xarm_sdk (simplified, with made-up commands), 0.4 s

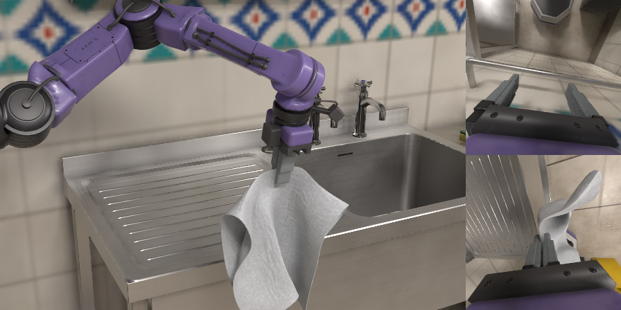R -73 -684 224, 24 0 -97, -97 -1 -24, 7. L 551 -6 351, 0 0 -100, 0 100 0, 94. Camera -1068 -110 683, 85 -40 -34, -43 -90 0
right.set_servo_cartesian([-73.0, -683.5, 223.7, -166.3, 0.0, -89.7])
right.set_gripper_position(59)
left.set_servo_cartesian([551.4, -6.0, 351.2, 180.0, 0.0, 180.0])
left.set_gripper_position(850)

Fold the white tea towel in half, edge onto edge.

right.set_servo_cartesian([-54.5, -682.6, 120.9, -162.2, -0.3, -89.9])
right.set_gripper_position(48)
left.set_servo_cartesian([552.5, -5.6, 350.6, 180.0, 0.0, 180.0])
